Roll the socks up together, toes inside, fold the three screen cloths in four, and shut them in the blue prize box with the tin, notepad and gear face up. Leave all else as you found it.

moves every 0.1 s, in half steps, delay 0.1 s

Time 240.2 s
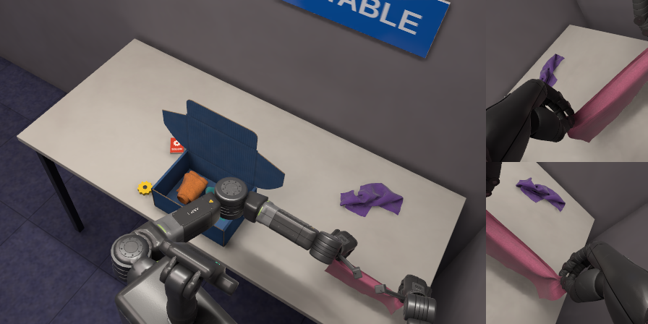C554 R630842378501600502544497590000t515548621i522558625m504555624r488552622l472554609e598801280 L589842408502600501428502431000t516455622i520442625m504445623r487447622l472444609e501798433

R462492516 L460492511500498500500e477484525
R460496517499498501500 L458496514499498501500e475492525
R458496517499496501500 L456498516499496501500
R458496517 L453498516
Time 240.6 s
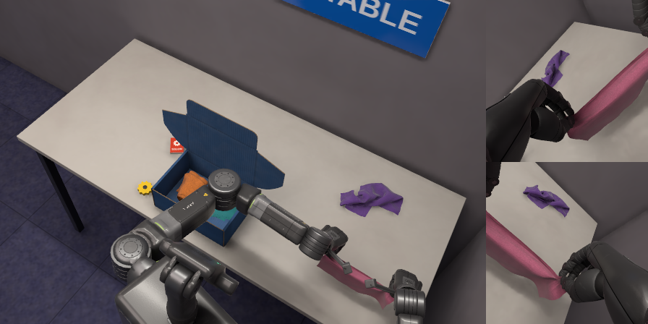C554 R623841381501600502543498590000t515548621i522558625m504555624r488552622l472554609e599801281 L581841411502600501429502430000t516455622i520442625m504445623r487447622l472444609e495796438

R456496518499498499500 L453496516
R453498521499498499500 L452496517499498501500
R452496523 L451496518
R452496523499496501500 L449498520500498500500
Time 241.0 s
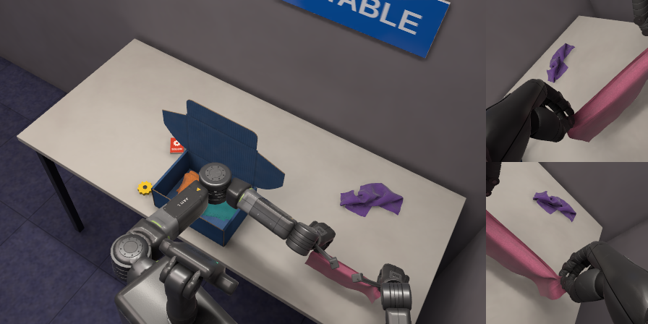C554 R614841385501600501541498591000t515548621i522558625m504555624r488552622l472554609e599802285 L571841414501600500430501428000t516455622i520442625m504445623r487447622l472444609e488797444

R449496523 L446498520500496500500
R448498524e504500524 L445496521e459496527
R445498527500498500500e504500527 L442496524499498501500e455494528
R443496528e504502533 L441498526500498503500e451496527
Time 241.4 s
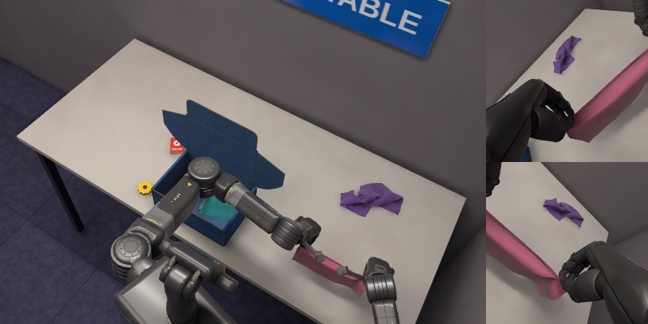C554 R604841390500600501540499592000t515548621i522558625m504555624r488552622l472554609e600803290 L561841418501600500432501427000t516455622i520442625m504445623r487447622l472444609e479797450

R442496530500496500500 L441498526e446502526
R441496531 L438498526499498501500e446498523
R442498530 L439498524
R462498518500498500500 L459498516500498500500
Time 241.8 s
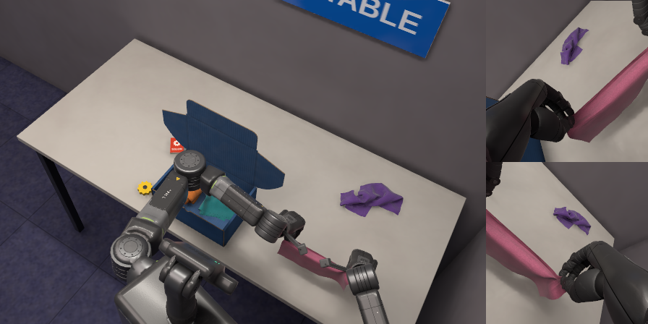C554 R592841396500600501538499593000t515548621i522558625m504555624r488552622l472554609e600804298 L549841423500600500433500426000t516455622i520442625m504445623r487447622l472444609e468796455

R484496507
R499498499 L497498500
hold
hold
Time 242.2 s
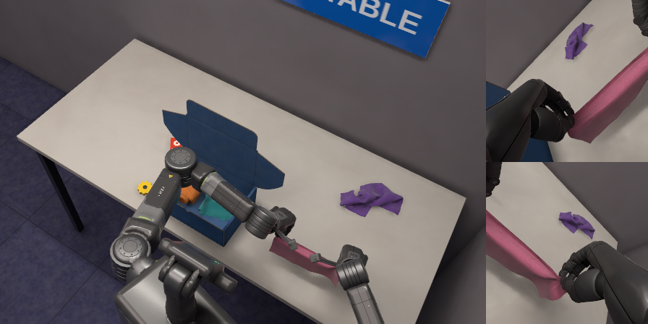C554 R589841398500600501537499593000t515548621i522558625m504555624r488552622l472554609e600804299 L545841425501600500433500426000t516455622i520442625m504445623r487447622l472444609e466796456

hold
hold
hold
hold
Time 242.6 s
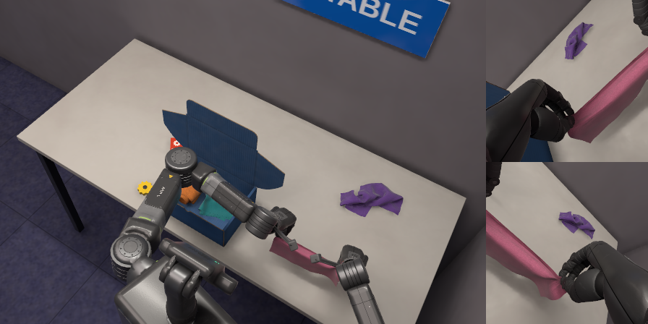C554 R589841398500600501537499593000t515548621i522558625m504555624r488552622l472554609e600804299 L545841425500600500433500426000t516455622i520442625m504445623r487447622l472444609e466796456

hold
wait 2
R497500500 L497500500
R499508501497500500500 L499508501499500501500
R500518503496500501500 L500518503497500503500
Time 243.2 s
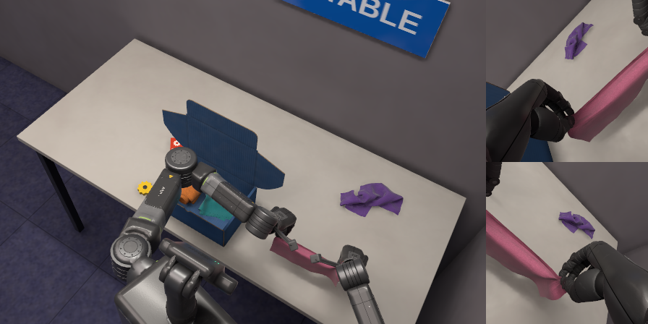C554 R589841398500600500537500593000t515548621i522558625m504555624r488552622l472554609e600805299 L545841425500600500433500426000t516455622i520442625m504445623r487447622l472444609e466797455

R501524504496500501500 L503524506496500504500
R503526508496500501500 L503526508
R507524516496500501500 L508526514497500503500
R513524524493500501500 L513526524496500504500
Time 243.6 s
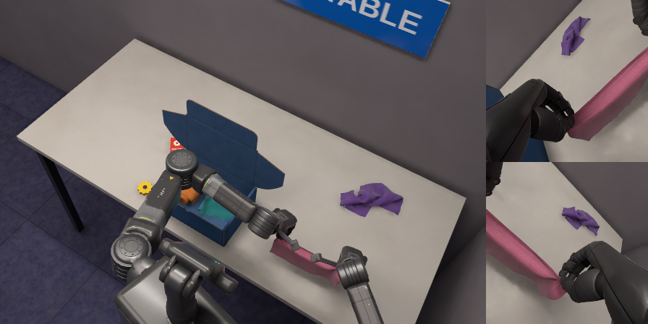C554 R590847400499600497537504593000t515548621i522558625m504555624r488552622l472554609e599807302 L547847427498600497433496426000t516455622i520442625m504445623r487447622l472444609e466800455

R517524531493500501500 L517526531493500504500
R521526535494500503500 L520526537493500504500
R521526538 L521526538
R521528535 L520526534
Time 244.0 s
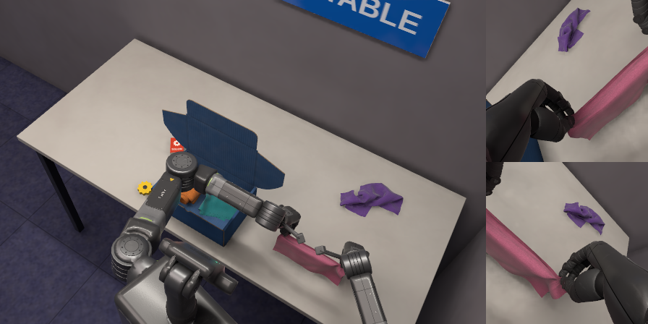C554 R595853407497600492537508593000t515548621i522558625m504555624r488552622l472554609e598809309 L551853434494600493433491426000t516455622i520442625m504445623r487447622l472444609e466802455

R520528534 L520528534e507506496
R520528531 L518528533
R513516521 L511518523
hold
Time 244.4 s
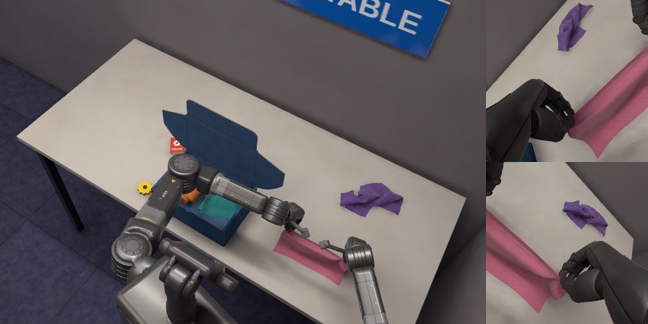C554 R599858413497600492537508593000t515548621i522558625m504555624r488552622l472554609e597811315 L555859440494600493433491426000t516455622i520442625m504445623r487447622l472444609e467804454

R499498499
hold
hold
hold
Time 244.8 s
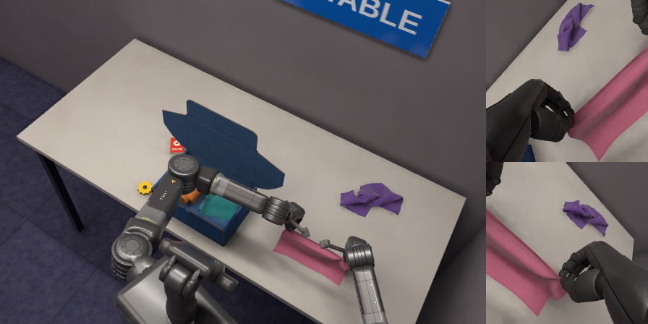C554 R599859413497600493537508593000t515548621i522558625m504555624r488552622l472554609e597811315 L555859440494600493433491426000t516455622i520442625m504445623r487447622l472444609e466804454

hold
R501496499
hold
hold
Ll500501500
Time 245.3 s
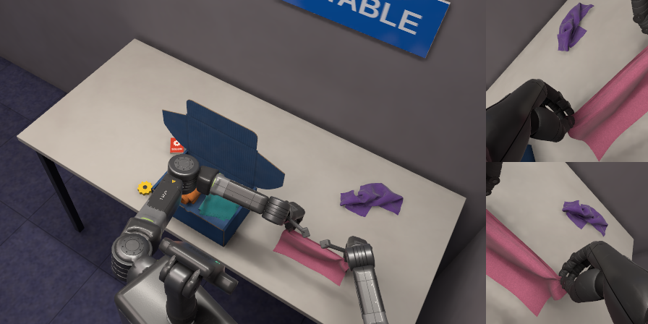C554 R599858413497600493537508593000t515548621i522558625m504555624r488552622l472554609e597811315 L555859440494600493433491426000t516455622i520442625m504445623r487447622l472445609e466804454

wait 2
R507512513 L507510513501500499500
R516526524501500499500 L514524525
R517532528 L517532531501500499500
R516530527503500497500 L516532527
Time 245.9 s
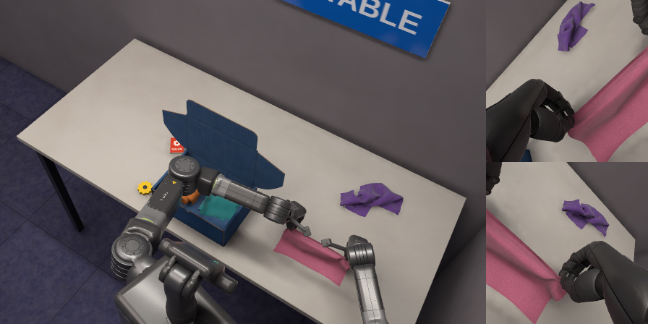C554 R601863417497600493537508593000t515548621i522558625m504555624r488552622l472554609e595813319 L557863444495600494433492426000t516455622i520442625m504445623r487447622l472445609e467806453

R514528523 L513528524503500497500
R510528518 L510528521
R507526516503500500500e492506517 L509528517503500497500
R507524513504500499500 L507524513
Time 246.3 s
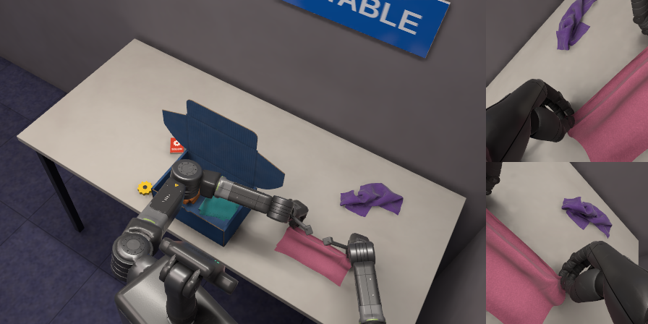C554 R604869421498600494537506593000t515548621i522558625m504555624r488552622l472554609e593815323 L560869449496600495433494426000t516455622i520442625m504445623r487447622l472445609e468809452

R506514508 L504514507
hold
hold
hold
hold
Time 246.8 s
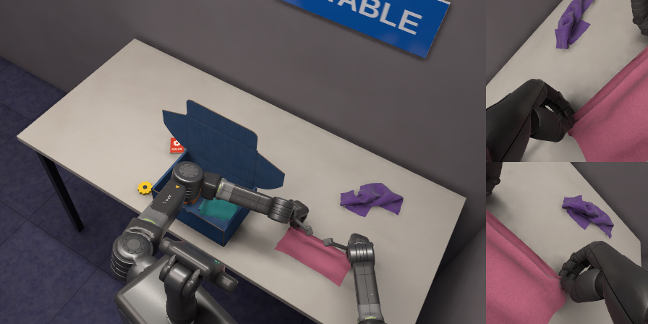C554 R605871423498600496537505593000t515548621i522558625m504555624r488552622l472554609e593816324 L561871450497600495433494426000t516455622i520442625m504445623r487447622l472445609e469810452

R501496501t503520490 L500498503t503478489
R503494506t502513494i498489496m500496498r500502500l500502500 L503496506t501485493i500512495m501501500r500498500l500498500
Rt501495501i499500499m500504500r500508500l500507500 L501494504t500503500i501501499m500494502r500491500l500491500
R501492501t500488503i499501500m500503501r500507500l500506500 L500490503501500499500t499510502i501499500m500495502r500493500l500494500
R499486499501500499500t500481503i499507500m500509501r500508500l500508500 L497486500t499518503i500493501m500490502r500491500l500493500
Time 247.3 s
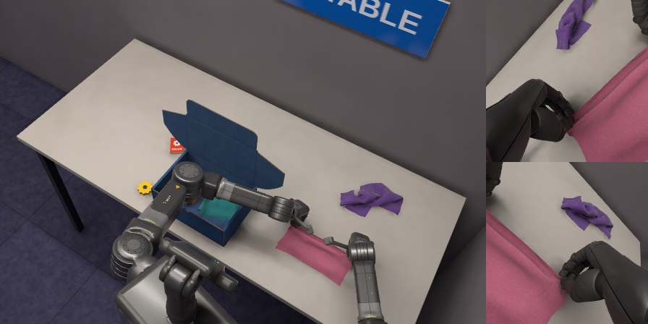C554 R605871424498600496537505593000t515545622i522558625m504557624r488557622l472558609e592815325 L562871451497600496433495426000t516456622i521442625m504442624r487442622l472440609e469809452

R496476496504500499500t500487502i500504501m500504501r500503500l500504500 L496478496503500497500t499512503i500496501m500497501r500497500l500497500
R493466490504500499500t500489501i500507501m500507500r500507500l500508500 L494466489506500497500t499510501i500493500m500494500r500494500l500492500e496482507
R492454486504500499500t500497500i500502500m500502500r500504500l500504500 L492456486506500497500t500502500i500499500m500499500r500498500l500497500
R487444482504500499500t500494500i500506500m500507500r500508500l500508500 L489444480503500497500t500506500i500494500m500494500r500493500l500493500
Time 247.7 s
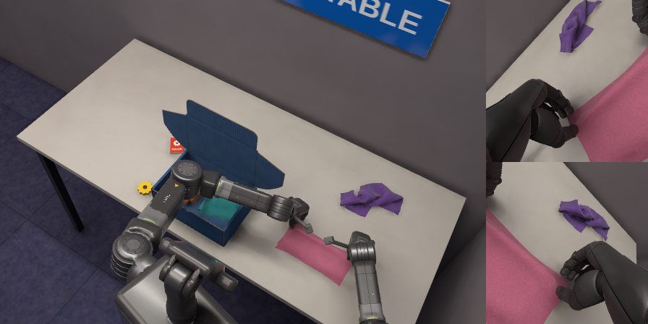C554 R605866423499600498537502593021t515528624i521565626m504565625r488564622l472566610e594814321 L561866450499600498433498426022t515472625i521435625m504435625r487435622l472433609e468806453

R489440480504500499500t500491500i500509500m500509500r500510500l500510500 L486440480503500497500t500508500i500491500m500491500r500491500l500491500
R490458487 L490456487t500508500
R494480494t500495500
hold
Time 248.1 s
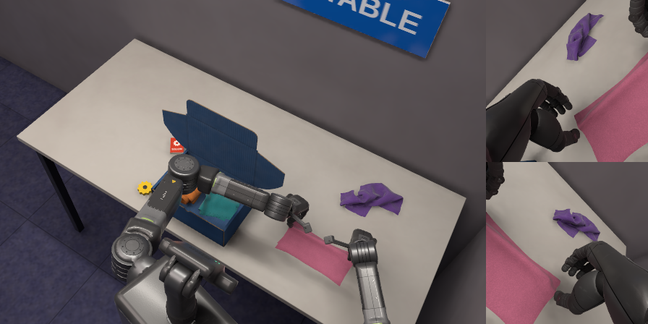C554 R603856420500600501537499593038t515520624i521574625m504574625r488574622l472577610e596811318 L559856447500600500433500426038t515479625i521426626m504426625r487426622l472424609e467803454

hold
hold
R511488486500502500500 L507494487500512500500
R525478472501504499500 L514492477501526499500r500499500
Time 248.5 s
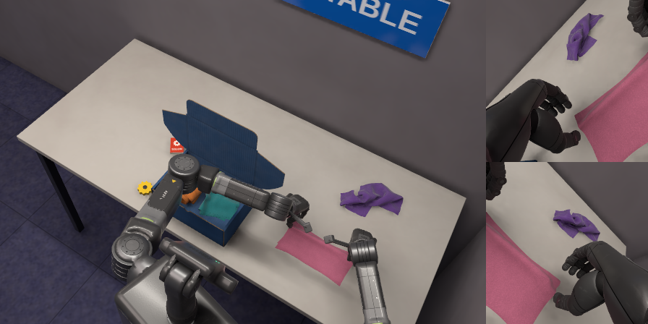C554 R603856420500600500537500593040t515519624i521574625m504574625r488575622l472577610e596811317 L559857447500600500433500426040t515480625i521426625m504426625r487425622l472423609e467803454

R534472466501504499500 L520492472501532499500
R531472466500504500500e510480473 L520494472500532500500e506490500
R530472470500504500500 L520494475500532500500
R527474470500504500500 L517496477501532499500
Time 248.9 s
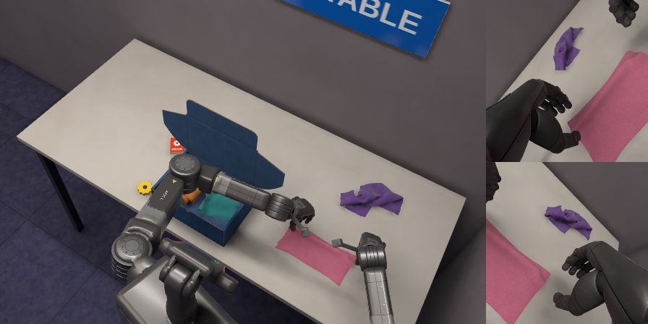C554 R610851413500600501540499592040t515519624i521574625m504574625r488575622l472577610e598807311 L564855442500600501418500443040t515481625i521426625m504426625r487425622l472423609e468802454

R524476473500504500500 L516498479501532499500
R523474475500504500500 L516498479500534500500t500501500i500499500m500499500l500499500
R520476477500504500500 L517496480500534500500
R520478477 L517496483500532500500
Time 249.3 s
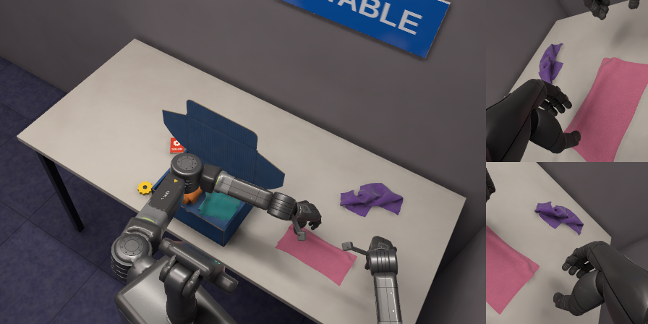C554 R616847408500600501543499590040t515519624i521574625m504574625r488575622l472577610e599805307 L567855438500600501407501464041t515481625i521425626m504425625r487425622l472423609e469801453

R516478482500504500500 L517496483501532499500
R513478482500504500500 L517498486501532499500
R510480484500504500500 L516500487501532499500
R508482486499504499500 L514502489500532500500
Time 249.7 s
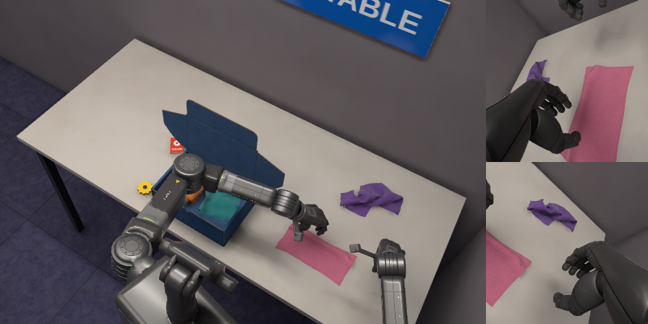C554 R619843404500600501545499589040t515519624i521574625m504574625r488575622l472577610e600804304 L571855434501600502401501486042t515481625i521425626m504425625r487425622l472423609e471801453

R507482487499504499500 L514506489499532499500e514498494
R507480487500504500500 L514510489500532497500
R507480490500504500500 L516514490501532499500
R504482490500504500500 L514518492501532499500
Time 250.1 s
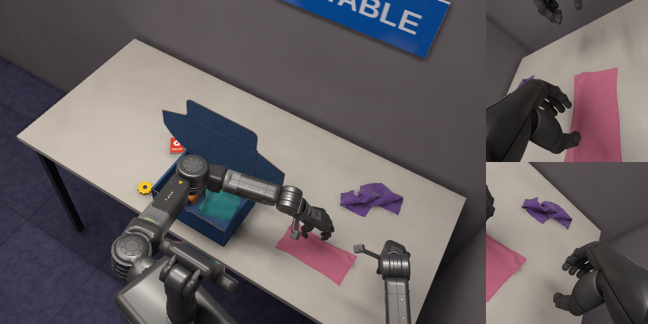C554 R621839401501600501548499588040t515519624i521574625m504574625r488575622l472577610e600802302 L575857432502600502400502509042t515482625i521425626m504425625r487425622l472423609e474802451

R504484490500504500500 L514522492500532500500
R504484490500504500500 L513524493500532500500
R503484492500504500500 L513526493501534499500
R501484493500504500500 L511530494500534497500
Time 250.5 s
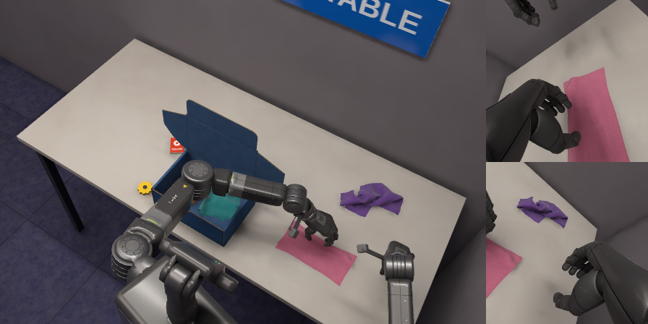C554 R623836400501600501550499587040t515519624i521574625m504574625r488575622l472577610e601801301 L578862431502600502405501532042t515482625i521425626m504425625r487425622l472423609e479806448

R500486494500504500500 L511530494501532499500
R500486497500504500500 L511530497501530499500
R499490499 L507518499501520499500
L500506500
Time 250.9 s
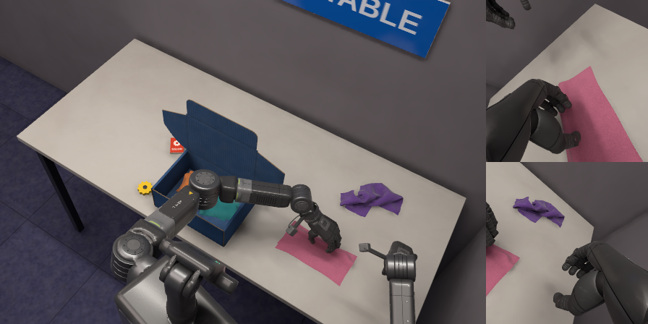C554 R623834399500600501552499585040t515519624i521574625m504574625r488575622l472577610e601800300 L581869430503600502414502552042t515482625i521425626m504425625r487425622l472423609e484811443

hold
hold
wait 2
R496496501
hold
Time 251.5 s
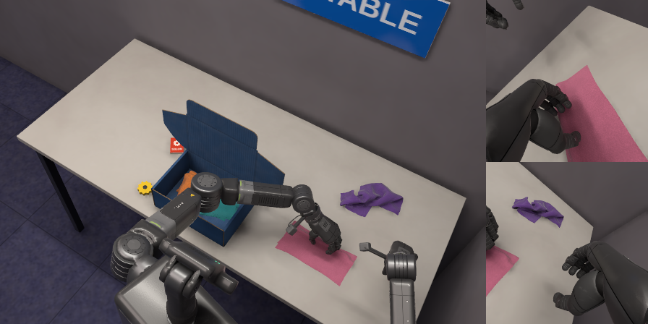C554 R623834399500600501552499585040t515519624i521574625m504574625r488575622l472577610e601800301 L581869430503600502415502553042t515482625i521425626m504425625r487425622l472423609e484811443

R494496500
hold
hold
R497498500
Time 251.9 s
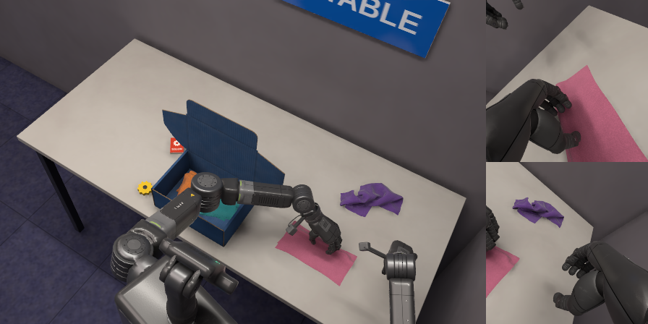C554 R623834399500600501552499585040t515519624i521574625m504574625r488575622l472577610e601800301 L581869430503600502415502553042t515482625i521425626m504425625r487425622l472423609e484811443

L497504500
L497514500
L497520500497500500500
L497520500
L497514500
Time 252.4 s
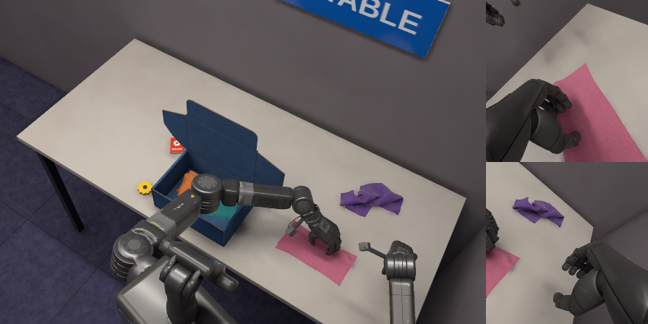C554 R623834399500600501552499585040t515519624i521574625m504574625r488575622l472577610e601800301 L581872430503600501415502553042t515482625i521425626m504425625r487425622l472423609e484814442

L499510499
L497506500
L497504500
L496504501
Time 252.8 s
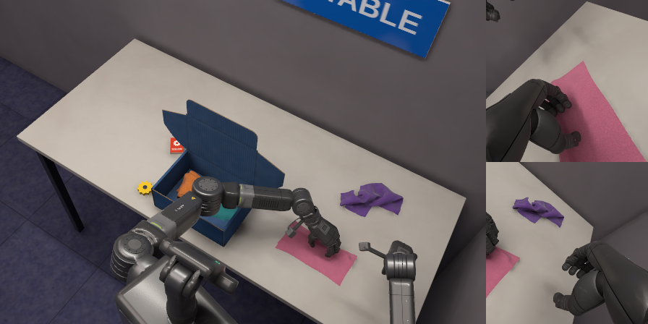C554 R623834399500600501552499585040t515519624i521574625m504574625r488575622l472577610e601800301 L582874430503600501415503553042t515482624i521425626m504425625r487425622l472423609e484814442

hold
Lt500497500i500503500m500503500r500503500l500502500
L497504500t501489498i500506499m500503499r500506500l500506500
Lt502478495i500511498m500506499
Lt503473492i500513497m500507498r500504500l501505500
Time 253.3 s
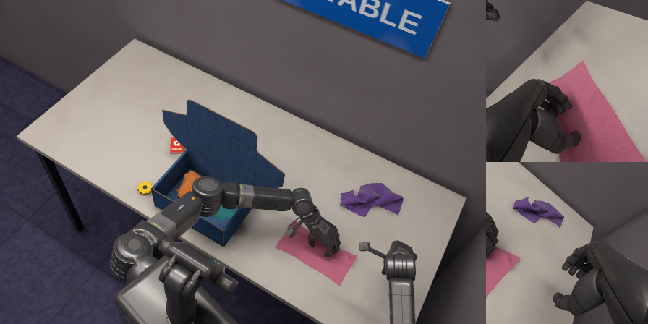C554 R623834399500600501552499585040t515519624i521574625m504574625r488575622l472577610e601800301 L582874430503600501415502553033t515476624i521429625m504427625r487429622l472426609e485814442

Lt501485496i500508498m500505499r500504500l501504500
Lt500499501i500503500m500503500r500505500l500505500
Lt499506503i500500501l500504500
Lt499508503i500498501m500500501r500501500l500501500
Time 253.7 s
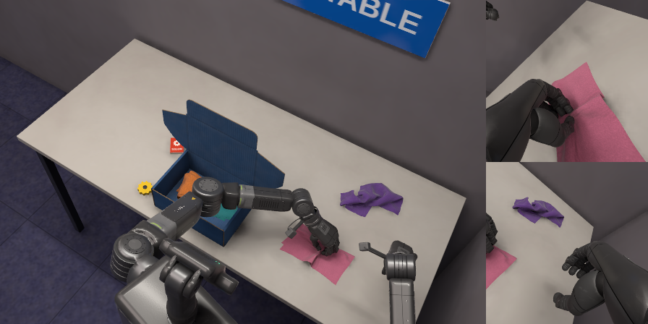C554 R623834399500600501552499585040t515519624i521574625m504574625r488575622l472577610e601800301 L582875430503600501415503553008t517459620i521438623m504434624r487434622l472432609e484815442

Lt499511503i500495501m500498501r500497500l500497500
Lt499513503i500493502m500497501r500495500l500495500
Lt499512503i500493502m500497501
Lt499511502i500495501
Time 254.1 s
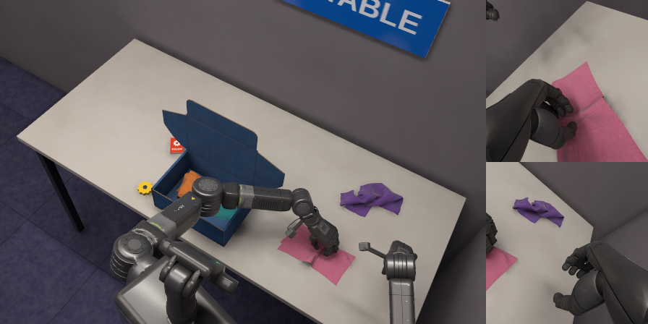C554 R623834399500600501552499585040t515519624i521574625m504574625r488575622l472577610e601800301 L582875430504600501415503553022t515469623i521433625m504432625r487431622l472429609e484815442

Lt500504501i500500501m500502500r500502500l500502500
Lt501496499i500504499m500502499r500506500l500506500
Lt501487497i500508498m500503499r500506500
Lt502480494i500511496m500504498
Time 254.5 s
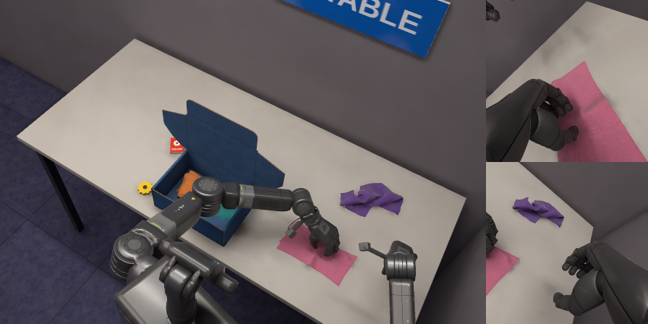C554 R623834399500600501552499585040t515519624i521574625m504574625r488575622l472577610e601800301 L582874430503600501415503553023t515471623i521433625m504433625r487434622l472433610e485815442

Lt502480493i500510497m500505499
Lt502482493i499510497m500505499r500501500l500501500
Li499509498m500504499r500502500l500502500
Lt502488495i499510497m500504499r500503500l500503500
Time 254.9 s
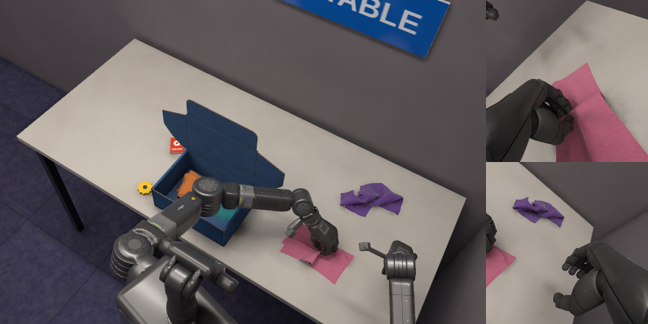C554 R623834399500600501552499585040t515519624i521574625m504574625r488575622l472577610e601800301 L582875430503600501415503553000t516454619i521440623m504438623r487437622l472435609e484815442

Lt502487494i500511497m500505499r500503500l500503500
Lt502486494i500512496m500505499r500503500l500503500
Lt502485493i500513496m501505499r500503500l500503500
Lm501505499
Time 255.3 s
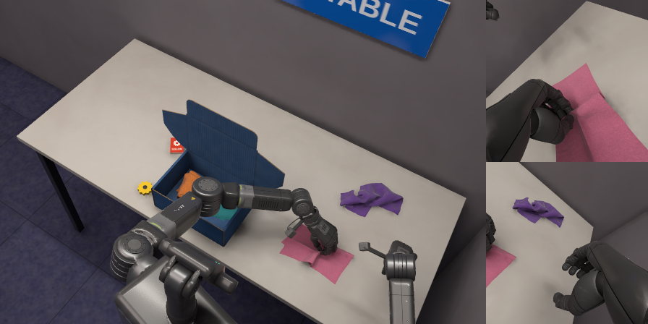C554 R623834399500600501552499585040t515519624i521574625m504574625r488575622l472577610e601800301 L582875430503600501415503553000t516454620i521440624m504440624r487441622l472439609e484815442

Li499514495m500506498r500502500l500502500
Lt502484492i499514495m500506498
Lt502483492r500501500l500502500
Li499515495r500501500
Lm500506498r500501500
Lt502482492r500501500
Lt502482491i500516494r500501500l501501500
Lt503481491m501507498r500502500
Li500517494l500501500
